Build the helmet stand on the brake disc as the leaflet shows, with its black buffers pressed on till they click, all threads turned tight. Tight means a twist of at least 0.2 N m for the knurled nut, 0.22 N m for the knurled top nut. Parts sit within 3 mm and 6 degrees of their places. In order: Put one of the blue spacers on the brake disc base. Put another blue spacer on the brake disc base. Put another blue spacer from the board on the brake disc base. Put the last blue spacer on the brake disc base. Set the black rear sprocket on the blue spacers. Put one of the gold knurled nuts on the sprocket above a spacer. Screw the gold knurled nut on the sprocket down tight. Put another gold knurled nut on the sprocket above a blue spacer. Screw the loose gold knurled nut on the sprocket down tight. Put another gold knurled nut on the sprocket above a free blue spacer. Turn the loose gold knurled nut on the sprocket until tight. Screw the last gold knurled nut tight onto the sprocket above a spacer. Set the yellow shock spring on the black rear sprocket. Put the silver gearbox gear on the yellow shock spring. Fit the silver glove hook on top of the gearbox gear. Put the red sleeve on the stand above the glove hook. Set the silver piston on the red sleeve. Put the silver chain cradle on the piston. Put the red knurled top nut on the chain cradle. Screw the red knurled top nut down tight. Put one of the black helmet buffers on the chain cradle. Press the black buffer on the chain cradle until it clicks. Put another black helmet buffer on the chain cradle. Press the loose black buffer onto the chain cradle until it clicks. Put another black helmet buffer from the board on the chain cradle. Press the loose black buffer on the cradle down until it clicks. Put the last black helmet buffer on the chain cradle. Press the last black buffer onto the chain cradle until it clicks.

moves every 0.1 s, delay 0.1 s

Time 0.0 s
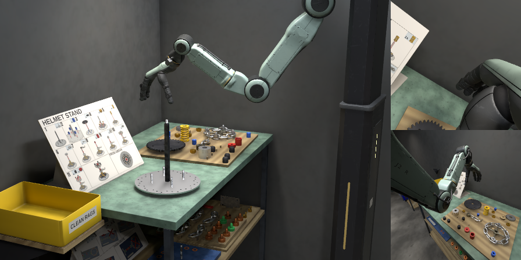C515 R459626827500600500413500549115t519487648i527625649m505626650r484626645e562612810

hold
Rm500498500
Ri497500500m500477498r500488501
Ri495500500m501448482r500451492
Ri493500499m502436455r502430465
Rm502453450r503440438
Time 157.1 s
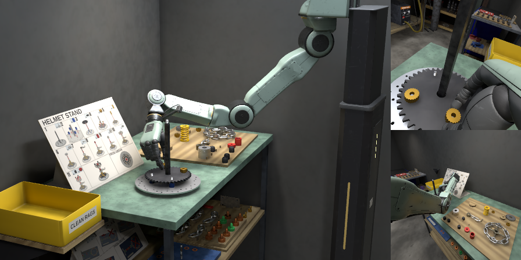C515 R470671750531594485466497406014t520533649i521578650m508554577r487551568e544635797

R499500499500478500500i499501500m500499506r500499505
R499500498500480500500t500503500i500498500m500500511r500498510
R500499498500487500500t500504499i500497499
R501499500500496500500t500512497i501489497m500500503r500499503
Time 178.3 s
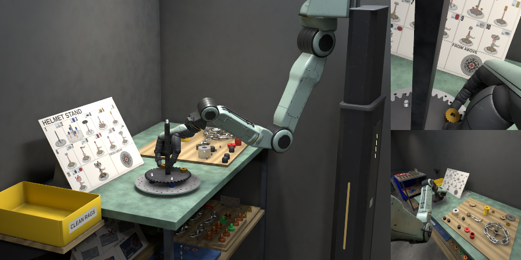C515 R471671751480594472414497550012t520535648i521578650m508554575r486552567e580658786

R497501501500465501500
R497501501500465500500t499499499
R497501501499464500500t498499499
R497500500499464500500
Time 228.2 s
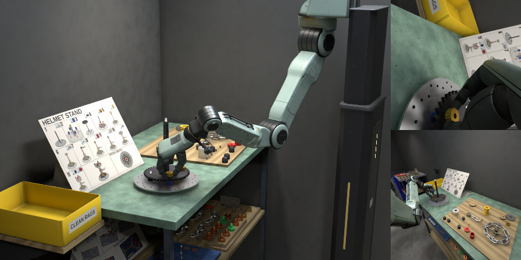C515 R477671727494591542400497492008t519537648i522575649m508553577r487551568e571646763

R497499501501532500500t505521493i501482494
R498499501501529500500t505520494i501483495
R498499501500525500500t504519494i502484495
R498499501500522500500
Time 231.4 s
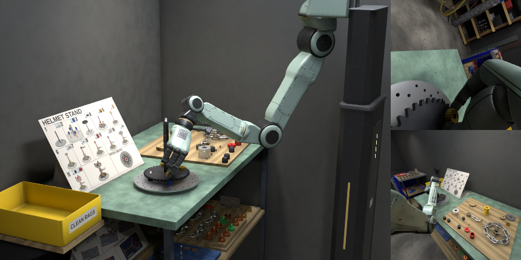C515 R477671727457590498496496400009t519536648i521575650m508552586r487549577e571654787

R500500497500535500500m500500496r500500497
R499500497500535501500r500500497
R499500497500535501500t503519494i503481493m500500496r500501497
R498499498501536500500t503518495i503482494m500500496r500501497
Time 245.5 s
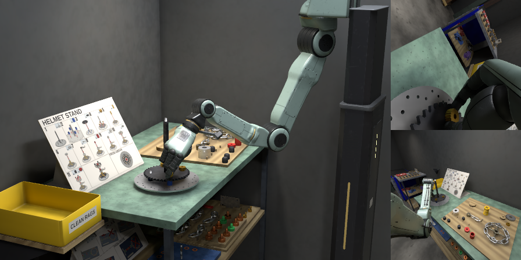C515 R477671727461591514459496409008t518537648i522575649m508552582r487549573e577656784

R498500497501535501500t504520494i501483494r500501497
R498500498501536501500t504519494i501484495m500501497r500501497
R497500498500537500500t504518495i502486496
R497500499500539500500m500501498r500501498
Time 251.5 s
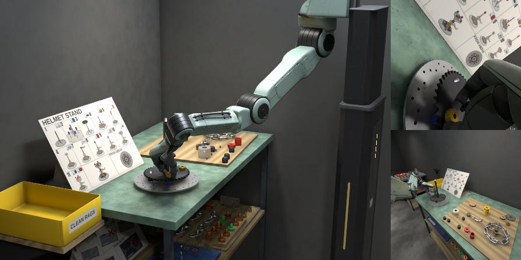C515 R476671727525591534425496566009t520536648i521575650m508554576r486552567e552618747

R500500501500501500500t502511497i501490497
R500500501500503500500t500503500i500498500
R500500501500501500500t500499500i500501500
R501500500500492500500
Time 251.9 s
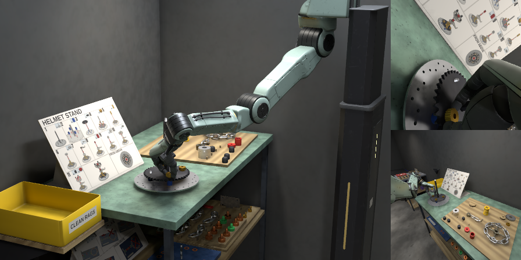C515 R476671727526591533426497567010t520536648i521576650m508554576r486552567e551617746

R502500499500483500500t500499500i500501500
R502500500500479500500i500501500
R502500500500477501500
R502500499500474501500
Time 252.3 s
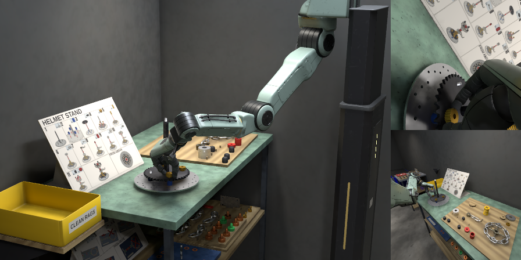C515 R476671727519591538414497551012t520534649i521577650m508554576r486552567e557627750

R503501499500471500500t500500499
R503501500500468500500
R503500501500465500500
R504500501500462500500
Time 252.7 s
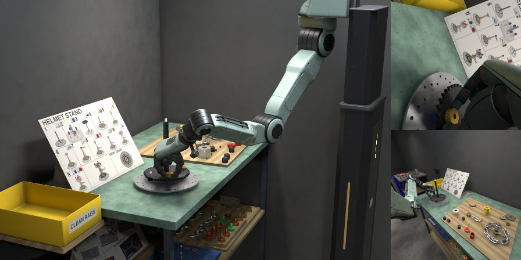C515 R476671726501591542401497510013t520534648i521578650m508554576r486552567e568641759

R504500501500461500500
R503501502499462500500i500499500
R502501502499463500500
R502500502499464500500
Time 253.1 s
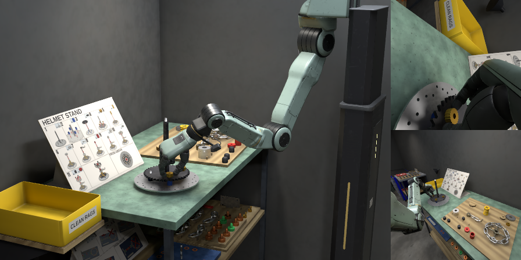C515 R477671727478590536412497453013t520534648i521578650m508554576r486552567e577652772

R502500502499465500500
R502500502499466500500
R501501503499466499500
R500501503500465499500
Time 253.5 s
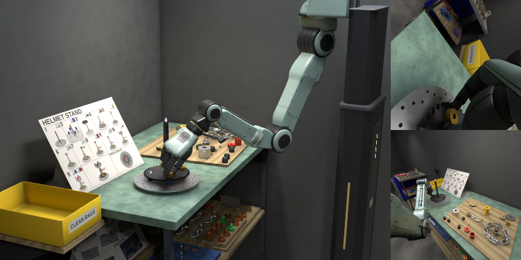C515 R477671727461590520448496415013t520534648i521578650m508554576r486552567e579656782

R500501503500465499500
R500500503499465498500t500498501i500501500m500499506r500498506
R500500503499473498500i500498501m499499514r501497513
R499500502500486499500t500505499i500495499m499499512r501497511
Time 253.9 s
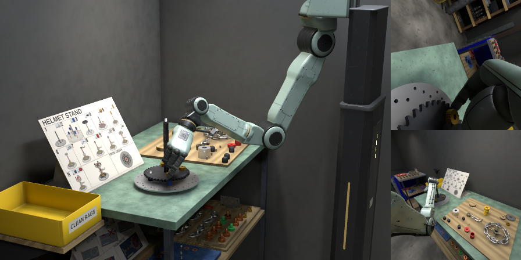C515 R478671727457590498498497400013t520533648i521577650m508553577r486551568e571654787

R499501499500506499500t500501500i499500500
R500500497500525499500t500503500i499500500r500500502
R501500497500535499500t501505500i501493499
R500500497500536500500t502515496i503483495m500500497r500501497
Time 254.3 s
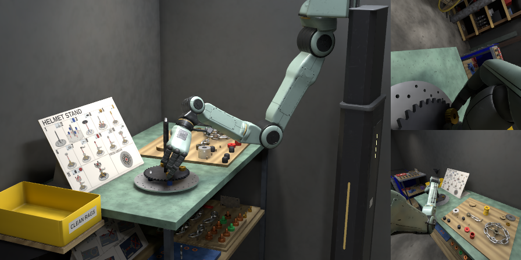C515 R477671727458591500493497400012t519534648i521577650m508552589r487548579e572654786

R499500497500535501500t503522493i504476492m501500496r500500496
R498500497500535501500t502518494i503481493
R498500498500535500500t502517495i502482494m500500496r500500497
R498499498500536500500t502515496i502484495m500500496r500500497
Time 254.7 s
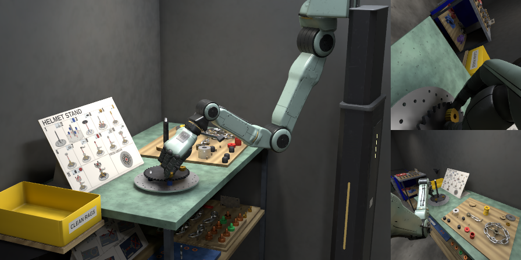C515 R477671727464591521443497418008t519536648i521575650m508552585r487549576e578656781

R498499498500537501500t502514496m500500496r500500497
R497500498501538501500t502513497i502485496m500500496r500501497
R497500499501539500500i502486496m500500496r500501497
R497500500501539500500t502512497i502487496r500501497
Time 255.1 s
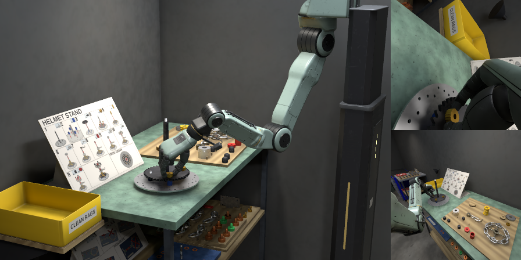C515 R477671726480591537408496460009t519536648i521575650m508552581r487549572e576651771

R497500500501538500500t502509498i502489497m500501497r500501497
R497500500500535500500t501507498i501491497
R498499501500532501500i501491498m500501498r500501498
R498499501501530500500t502507499i501492498m500501499r500501499
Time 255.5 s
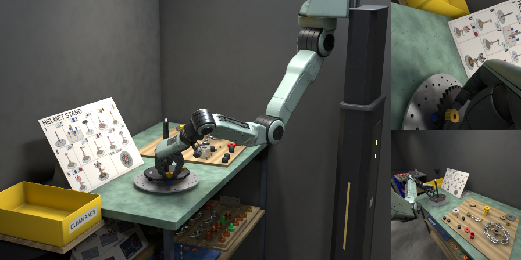C515 R476671726504591542401497516010t519535648i521575650m508553577r487550569e566640758

R498499501500526500500t502509498i502490497
R498500501500523500500
R499500501500521500500t501508498i501491498
R499500501500517500500t501504499i500495499
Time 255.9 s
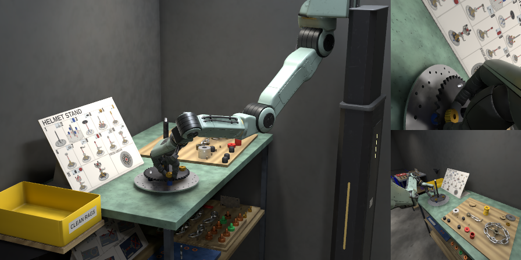C515 R476671727520590537416496554010t519535648i521575650m508554576r487551568e556625749

R500499501500511500500t501500500i499500500
R501500501500501500500t500499500
R501500500500489500500t500499500i500501500
R502500499500481500500t500499500
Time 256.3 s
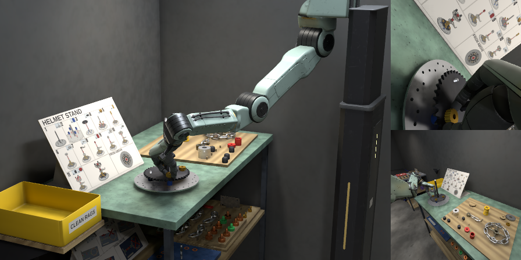C515 R476671727526590534426496567012t519534648i521576650m508554576r487551568e552617747

R502500500500478500500t500499500i500501500
R502500500500476500500t500498500i500502500
R503500499500473500500
R503500499500470500500i500501500
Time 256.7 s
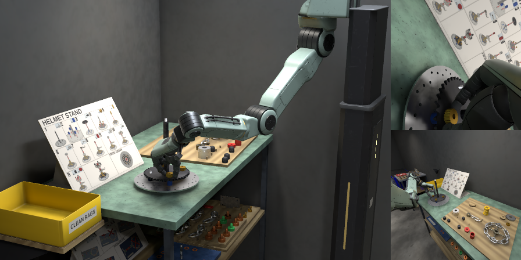C515 R476671727514590540408497540014t519533648i521578650m508554576r487551568e560631752

R503500500500467500500i500501500m500499505r500498504
R503500501499464501500t501501500m500498509r500497507
R504501501499462500500r500497508
R504501502500462500500m500500505r500499507
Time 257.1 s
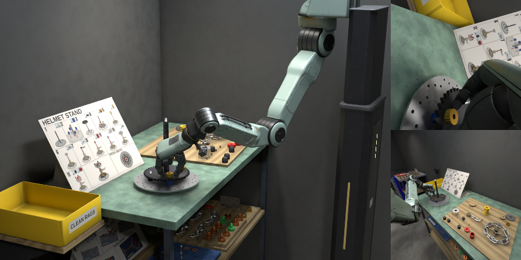C515 R477671726493591542400496491015t519532648i521579650m508553580r487549571e571646763

R503500502500462500500m499501504r500500505
R502500502499463500500m500500503
R501501502499465500500m500500503
R501501503500466499500m500500502r500500501
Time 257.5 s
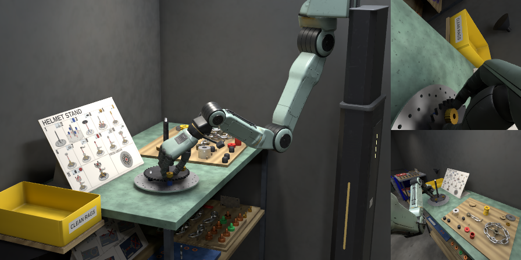C515 R477671726471590532422496438014t520533648i521580651m508553587r487548579e578654776

R501501503500466499500m500500502
R501501503499466499500
R501501503499465499500
R500500504499464499500
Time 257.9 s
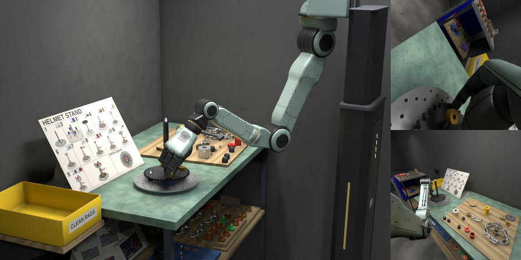C515 R478671727459590513463497407014t520533648i521580651m508552589r487548580e577656784

R499500504499467499500t500501500i500497499
R499501502500477498500t500504500i500496499
R499501501500491498500t500505499i500493498r500500499
R499500499500512499500t501513496i502486496m500500497r500500497
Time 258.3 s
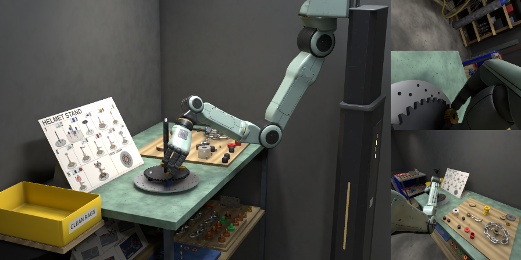C515 R478671727457590493508497400012t520534648i521577650m508552589r487548580e569653787

R500500497500530499500t501520494i503480494m500500496r500500496
R500500497500536500500t502520494i503480494
R499500497500535500500t503522493i504479493m500500496r500500497
R499500497500535500500m500500496r500500497
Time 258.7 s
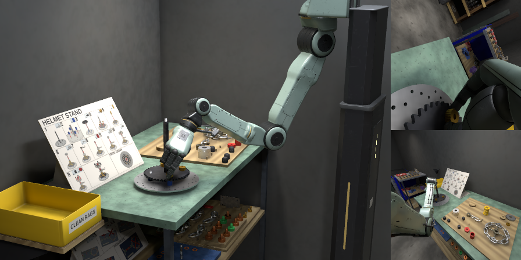C515 R477671727459591507475496403008t518536648i521574649m508552586r487548576e575655785

R499500498500535501500t504521493i503480493m500500496r500500497
R498500498501535501500t504519494i502482493m500500496r500501497
R498500498501536500500t504518495i502483494m500500496r500501497
R498500498501537500500t503517495r500501497
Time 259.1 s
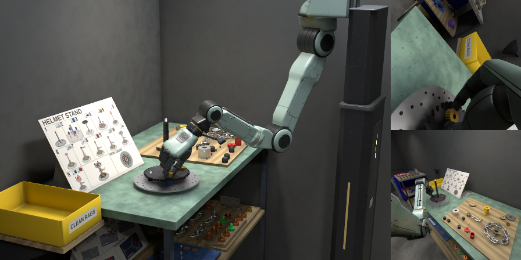C515 R477671727468591527430496429008t519536648i521574649m508552581r487549572e578655779

R497500499501538500500m500501497r500501497
R497500499501539500500t503518495
R497500499501539500500
R497500500501538500500i502483494m500501499r500502499
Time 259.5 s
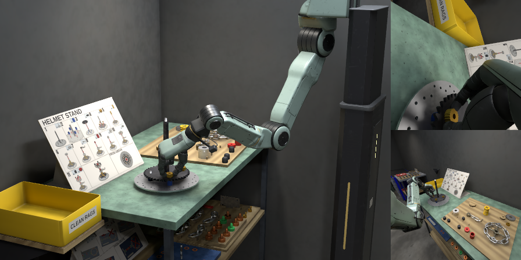C515 R477671727488591540402497478009t519536648i522574649m508553577r487550569e573648767

R497500501500535500500
R498500501500531500500
R498500501501528500500
R498500501501525500500
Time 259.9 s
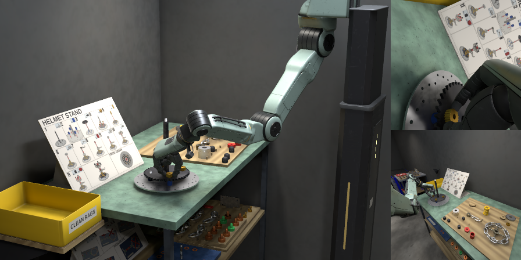C515 R476671727510591541405497531009t519536648i521574649m508554576r487552568e563635755

R499500501500523500500
R499500501499521500500
R500499501500514500500
Rt505517495i502484495
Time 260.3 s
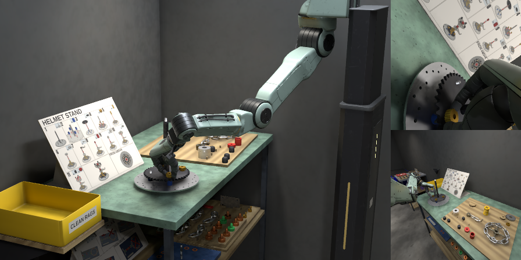C515 R476671727524591535422496562009t519536648i521574649m508554576r487552568e553620748

hold
hold
R500500501499502500500t502510497i502490497
Rt499502500i500498500
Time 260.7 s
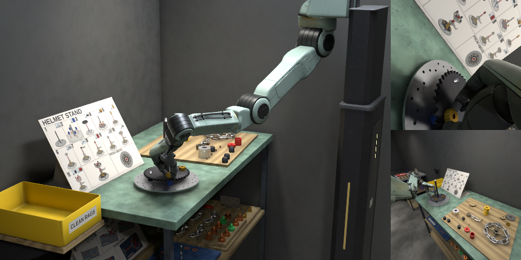C515 R476671727525590534425496566009t520536648i521575649m508554576r487552568e552618747

R500500500500494500500t499499500i500501500
R501500499500485500500
R503500499500481500500t500500499
R503500500500478500500i500500499
